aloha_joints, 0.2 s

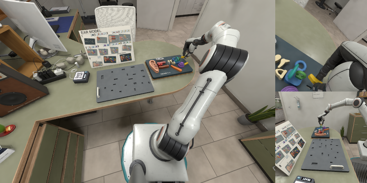R joints 31 35 68 16 61 -74, 747 -274 95, 2 2 -100, 98 21 2, 0, tips 21 51 177, 23 79 178, 9 64 89, -14 60 79, -31 60 72. Torso joints 297. Camera 13 155 602, 56 0 -83, 0 -100 0
[0.532, 0.612, 1.179, 0.284, 1.071, -1.287, 0.00, 0.021, 0.051, 0.177, 0.023, 0.079, 0.178, 0.009, 0.064, 0.089, -0.014, 0.060, 0.079, -0.031, 0.060, 0.072, 0.297]

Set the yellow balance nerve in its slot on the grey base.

[0.531, 0.613, 1.177, 0.281, 1.069, -1.282, 0.00, 0.022, 0.064, 0.173, 0.025, 0.066, 0.174, 0.009, 0.064, 0.089, -0.014, 0.061, 0.079, -0.030, 0.059, 0.072, 0.297]
